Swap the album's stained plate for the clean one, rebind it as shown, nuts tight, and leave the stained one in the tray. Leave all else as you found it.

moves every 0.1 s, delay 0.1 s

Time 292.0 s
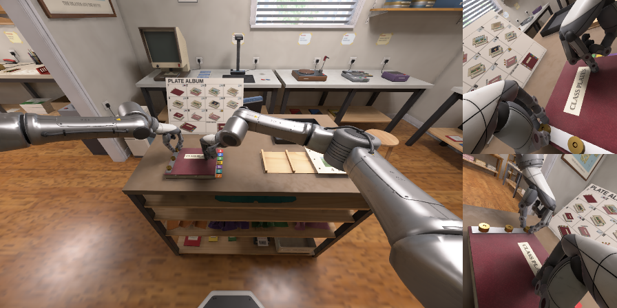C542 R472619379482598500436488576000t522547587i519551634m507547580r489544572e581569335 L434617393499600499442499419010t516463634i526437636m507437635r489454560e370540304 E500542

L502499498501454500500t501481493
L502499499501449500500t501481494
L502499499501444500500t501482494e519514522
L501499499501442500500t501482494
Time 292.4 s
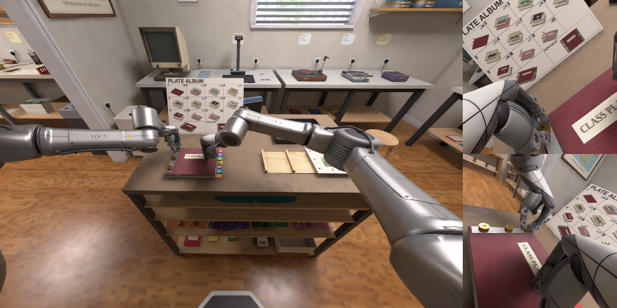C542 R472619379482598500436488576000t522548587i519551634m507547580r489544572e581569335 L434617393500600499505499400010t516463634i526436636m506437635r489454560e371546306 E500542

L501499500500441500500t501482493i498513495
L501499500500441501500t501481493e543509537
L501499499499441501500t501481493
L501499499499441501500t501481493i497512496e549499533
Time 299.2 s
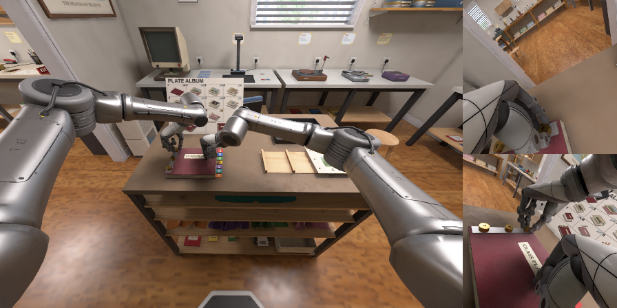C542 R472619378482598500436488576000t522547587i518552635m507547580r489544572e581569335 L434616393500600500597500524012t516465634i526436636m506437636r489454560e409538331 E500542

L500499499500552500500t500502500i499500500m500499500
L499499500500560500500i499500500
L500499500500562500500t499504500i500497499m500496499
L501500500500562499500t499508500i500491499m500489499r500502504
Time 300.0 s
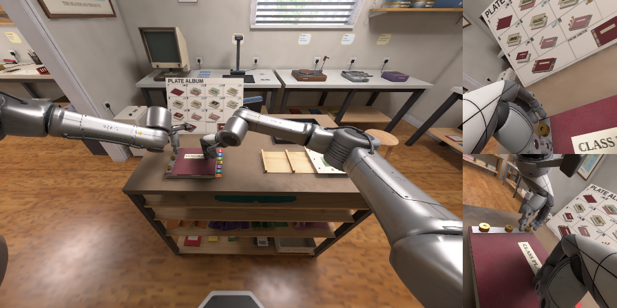C542 R472619379482598500436488576000t522548587i518553635m507547580r489544572e581569335 L435616393499600499521499402036t514475634i526423635m507422635r489455567e381531314 E500542

L499498500500554498500r500501504
L499497501501541498500e502480495
L500498501501528498500
L500498501500522498500
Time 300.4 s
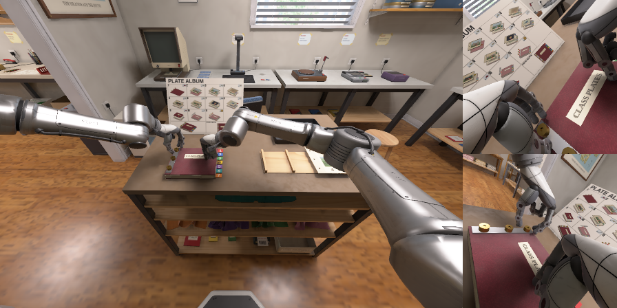C542 R472619379482598500436488576000t522548587i518553635m507547580r489544572e581569335 L435616392499600500454499411034t515474634i526424635m506424635r489456571e376526307 E500542

L499498502500521499500e516485509
L499498502500522500500e501510505
L501500499500527501500
L500500498499532501500
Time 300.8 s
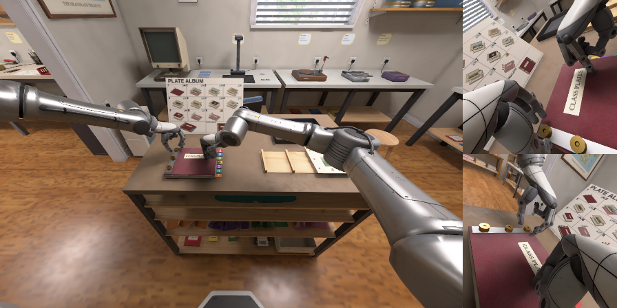C542 R472619379482598500436488576000t522548587i518553635m507547580r489544572e581569335 L434615393500600500429500430034t515474634i526424635m506424635r489456571e379521309 E500542

L500499499499538500500
L501500499499544499500i500501500
L501501499499552500500t501496500i500504500m500504500e527537530
L501501500499558500500
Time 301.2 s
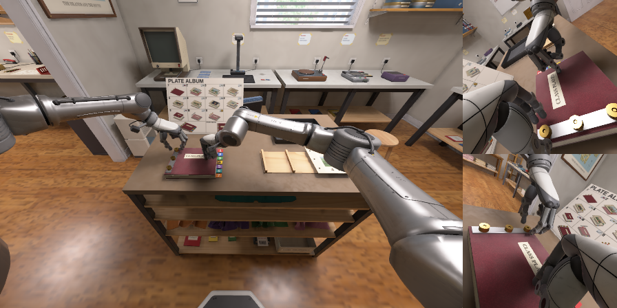C542 R472619379482598500436488576000t522548587i518553635m507547580r489544572e581569335 L434615393500600501402500480033t515474634i526425635m506424635r489456571e377538312 E500542

L502501500499561500500i500504500e558525543
L501504499498562501500t500497500i500504500m500504500
L501503499499562502500t500497500i500504500
L500503498499559502500i500504500m500504500
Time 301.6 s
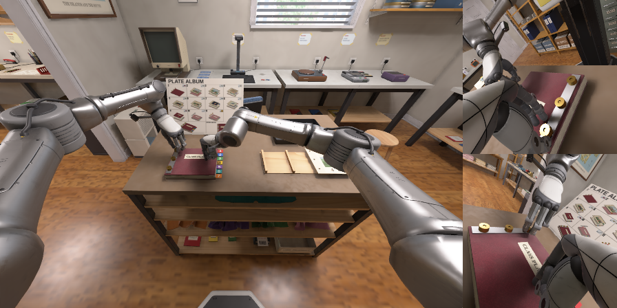C542 R472619379482598500436488576000t522548587i518552635m507547580r489544572e581569335 L435617393502600501422500562024t515469634i526430635m506430635r489456571e397548327 E500542

L500500498498539502500t500497500i499505500m500504500
L500500498498516503500t500497500i499505500m500504500
Lt500501500i500505500m500504500
L498500498i500505500m500504500
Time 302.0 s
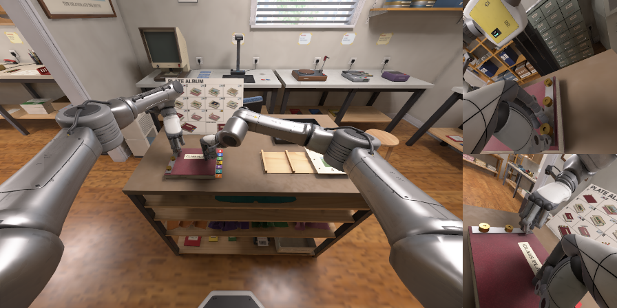C542 R472619378482598500436488576000t522548587i518553635m507547580r489544572e581569335 L435617393502600500457501590017t516468634i525435635m506434635r489456571e414553334 E500542

L499500498500498501500i500499500m500504501
L499500499500479501500i500499500m500504501e484496496
L499499499500457501500m500504500
L499498499500444500500m500506500e443490477
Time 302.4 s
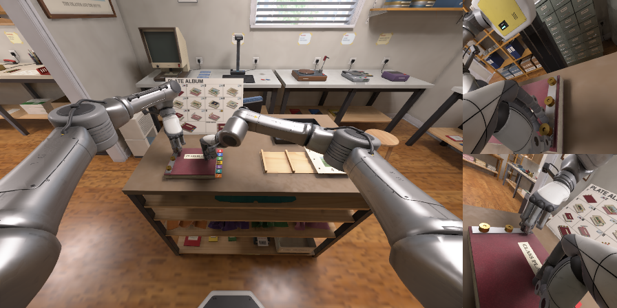C542 R472619378482598500436488576000t522548587i518553635m507547580r489544572e581569335 L434617393499600500441500581016t515469634i526435636m506439636r489456571e412551333 E500542

L499498499501441499500t500497500i500502499m500502499
L499498499501443499500t501493499i499504499m500503498r500500499e444484467
L499499498500445499500t501489497i499506498m500505496r500500497
L499499498500451498500t501488497m500507496e464478470
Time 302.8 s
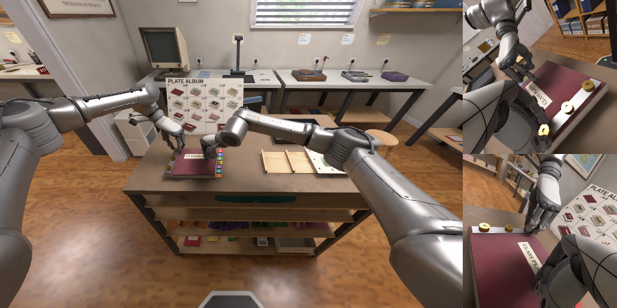C542 R472619379482598500436488576000t522548587i518553635m507547580r489544572e581569335 L435617393498600500402498522015t515469634i526437635m506439636r489456571e388546322 E500542

L500499498501458498500t501489497i499505498m500508496r500500497
L500499498501465499500t501490498r500500497
L500499498501469499500t500490498i499505499m499509496r500500497
L500500498501470499500t500490498m499508497r500500497e500471493
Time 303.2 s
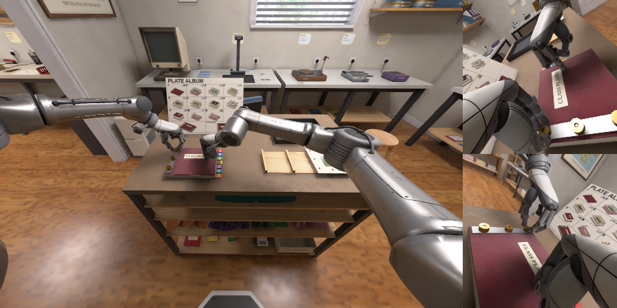C542 R472619378482598500436488576000t522548587i518553635m507547580r489544572e581569335 L434616393499600499410499457012t516467634i525439635m507438636r489456567e377536311 E500542

L500500498501471500500t500490498m499509497r500499497
L500499498500473500500t500491497m500509496r500499497e512467500
L501500498500476500500t500491497r500499497e506483499
L502501497500476500500t500491497m500510495r500499497e492508495
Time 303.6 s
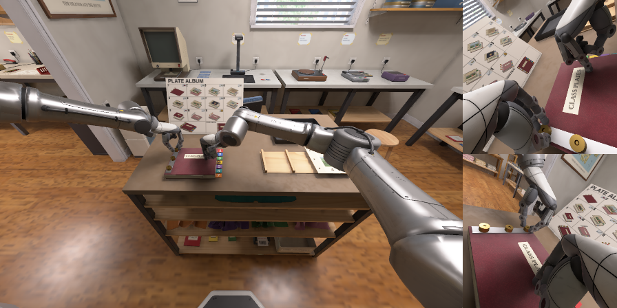C542 R472619379482598500436488576000t522548587i518553635m507547580r489544572e581569335 L434616393499600499434499425011t516466634i526438635m507438637r489455563e379522309 E500542

L501501496500469500500t500491498m499508496
L500501497501460499500t500492498r500499499
Ri497514503 L501501498501451500500t500493498
L502501498501446500500t499493498
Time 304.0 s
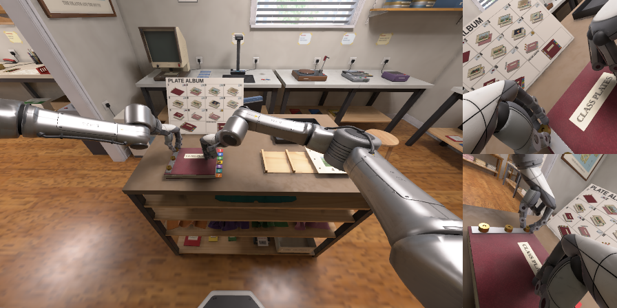C542 R472619379482598500436488576000t522548587i518552635m507547580r489544572e581569335 L434616393500600499476499403011t516465634i526438636m506437637r489454560e375528306 E500542

L502501499501443500500t499493498m500511495e523512525
L502501499501441500500t499493498m500510495
L502501499500441501500t499493498e543504535
L502501498499441501500t499493498m500510495
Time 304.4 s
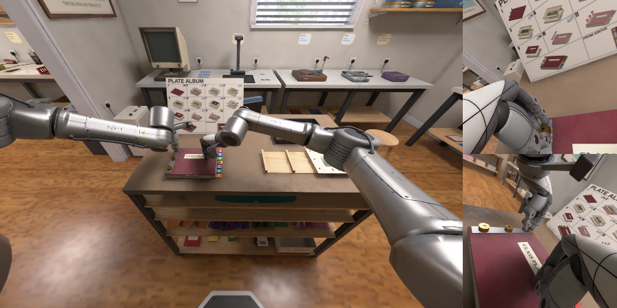C542 R472619379482598500436488576000t522548587i518553635m507547580r489544572e581569335 L434616393501600500545500411011t516465634i526438636m506438636r489454561e381534315 E500542

L503500498499441502500t499493498i498506497m500509496e550504532
L503501498499441502500t499493498e551505529
L503501499499441502500t499493498
L503501499499445501500t499495499i499505499m500507498e545508520
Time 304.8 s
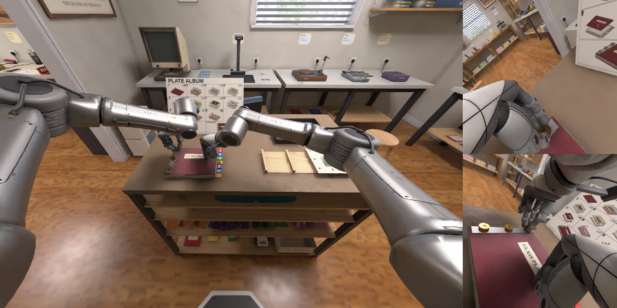C542 R472619379482598500436488576000t522548587i518553635m507547580r489544572e581569335 L434616393501600501599499485011t516465634i526437635m507438636r489454561e399535327 E500542

L503501498499466501500t500498500i500502500m500502499
L503500499499493501500t500501500i501500500m500499500
L502500499500524500500i500500499
L501499499500547500500i499500500e473488487
